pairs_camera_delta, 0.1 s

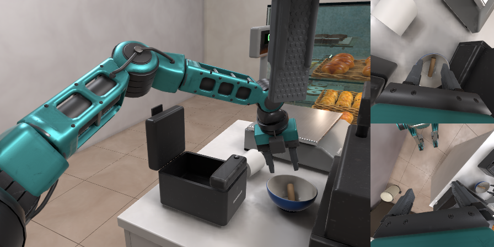R 91 -12 177, 3 93 36, -23 -34 91, 94. L 249 105 742, 34 80 50, 92 -17 -35, 47. Camera 472, -3 -93 -36

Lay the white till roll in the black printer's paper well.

R: position x=+0 y=+0 z=+1 | L: position x=-12 y=-17 z=+20 rotation rx=+5.4 ry=+4.1 rz=+5.3 grip=+5
